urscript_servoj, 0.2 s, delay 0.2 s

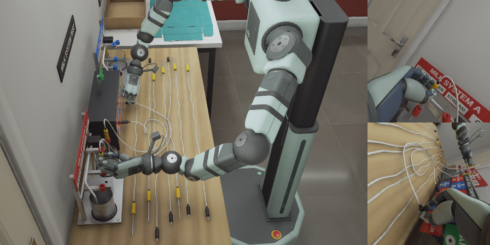R joints 97 2 0 72 -36 -5 -87, 567 -91 42, 33 -2 -94, 4 100 -1, 0, tips 14 29 104, 13 47 106, 6 37 55, -9 32 49. L joints 48 56 83 82 -57 23 -23, 615 340 191, 84 -54 1, -53 -84 -9, 7, tips 13 -31 104, 19 -51 105, 4 -50 104, -9 -37 47. Torso joints 833. Base. Camera 437 1113 1039, -6 -73 -68, -100 7 1
servoj([1.6972, 0.0428, 0.0076, 1.2549, -0.6306, -0.0846, -1.5159]) # right
rq_move(255) # right
set_thumb([0.014, 0.029, 0.104]) # right
set_index([0.013, 0.047, 0.106]) # right
set_middle([0.006, 0.037, 0.055]) # right
set_ring([-0.009, 0.032, 0.049]) # right
servoj([0.8338, 0.9860, 1.4553, 1.4348, -0.9878, 0.3946, -0.4044]) # left
rq_move(232) # left
set_thumb([0.013, -0.031, 0.104]) # left
set_index([0.019, -0.051, 0.105]) # left
set_middle([0.004, -0.050, 0.104]) # left
set_ring([-0.009, -0.037, 0.047]) # left
set_torso([0.833])
set_base([0.000, 0.000, 0.0000])

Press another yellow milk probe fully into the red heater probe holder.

servoj([1.7219, 0.0403, -0.0021, 1.3223, -0.6353, -0.0424, -1.5389]) # right
set_thumb([0.015, 0.049, 0.096]) # right
set_index([0.017, 0.027, 0.096]) # right
set_middle([0.005, 0.036, 0.055]) # right
servoj([0.8386, 0.9964, 1.4533, 1.4527, -0.9830, 0.4006, -0.4105]) # left
rq_move(226) # left
set_thumb([0.013, -0.030, 0.104]) # left
set_index([0.019, -0.052, 0.105]) # left
set_middle([0.004, -0.051, 0.104]) # left
